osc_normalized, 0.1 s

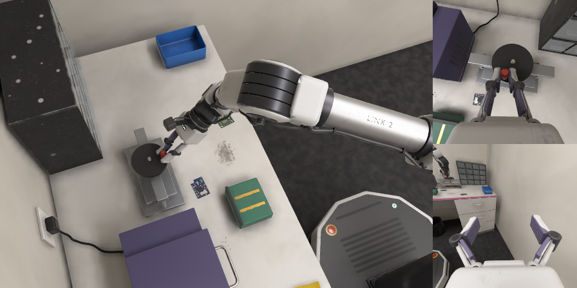R 621 -361 288, 46 88 -7, 88 -45 18, 96. L 417 736 148, -11 71 -69, 99 15 0, 15. Camera -70 810 1139, 42 -19 -89, -36 -93 3

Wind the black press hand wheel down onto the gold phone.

[0.000, -0.003, 0.000, 0.000, 0.000, 0.000, -1.00, -0.044, 0.054, 0.000, 0.000, 0.000, 0.000, 0.74]
